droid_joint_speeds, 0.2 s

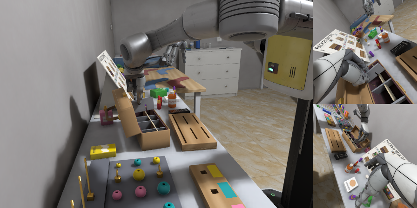R joints 30 128 -49 125 -37 29 135, 423 -392 204, 0 0 -100, 82 57 0, 104, tips 9 -10 133, 25 112 135, 7 113 135, -11 113 131. L joints 93 37 -86 90 115 -41 -25, 654 -70 112, 1 -6 -100, -6 100 -6, 0, tips 17 -42 134, 26 -58 135, 7 -57 135, -11 -47 60. Torso joints 626. Base. Camera 698 730 354, -13 -94 -31, -99 15 -3

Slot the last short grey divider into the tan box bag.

[-0.01, 0.00, 0.02, 0.00, -0.01, 0.00, 0.01, 0.00, 0.000, 0.000, 0.000, 0.000, 0.000, 0.000, 0.000, 0.000, 0.000, 0.000, 0.000, 0.000, -0.03, -0.02, 0.00, -0.02, -0.02, 0.01, -0.01, 1.00, 0.000, 0.000, 0.000, 0.000, 0.000, 0.000, 0.000, 0.000, 0.000, 0.000, 0.000, 0.000, 0.000, 0.000, 0.000, 0.00]
